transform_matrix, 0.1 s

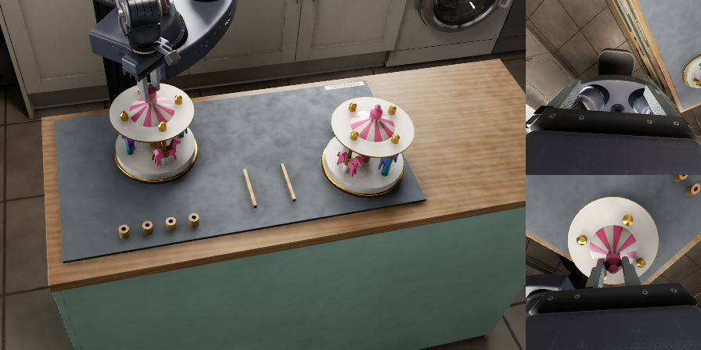R 249 -484 231, 0 0 -100, -17 -99 0, 29. L 304 55 423, 0 0 -100, 0 -100 0, 110. Base. Camera 919 -1418 1276, -24 60 -76, 90 42 6
right matrix: 0.985 -0.171 -0.001 0.249 -0.171 -0.985 -0.002 -0.484 -0.001 0.002 -1.000 0.231; gripper: 0.029
left matrix: 1.000 0.000 -0.002 0.304 0.000 -1.000 0.001 0.055 -0.002 -0.001 -1.000 0.423; gripper: 0.110
base: 0.000 0.000 0.000

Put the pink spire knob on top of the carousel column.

right matrix: 0.985 -0.171 -0.002 0.249 -0.171 -0.985 -0.002 -0.484 -0.001 0.002 -1.000 0.226; gripper: 0.000
left matrix: 1.000 0.000 -0.001 0.304 0.000 -1.000 0.000 0.055 -0.001 0.000 -1.000 0.423
